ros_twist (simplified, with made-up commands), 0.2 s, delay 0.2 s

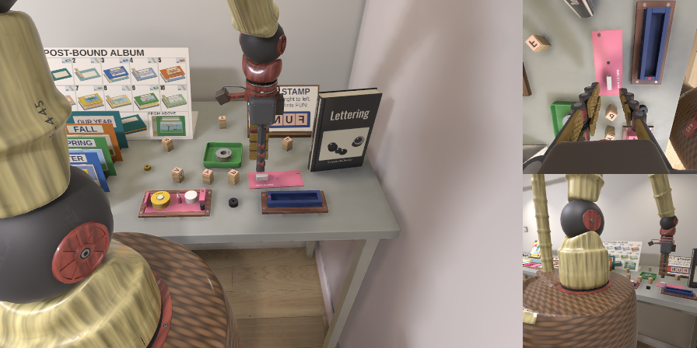R 503 -56 73, 0 1 -100, -91 -41 -1, 34. Base. Camera -81 -252 567, 71 23 -66, 32 -95 2

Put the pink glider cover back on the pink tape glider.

twist: {linear: {x: -0.002, y: 0.000, z: -0.002}, angular: {x: 0.00, y: 0.00, z: 0.02}}
gripper: {position: 0.034}
cmd_vel: {linear: {x: 0.000, y: 0.000}, angular: {z: 0.00}}
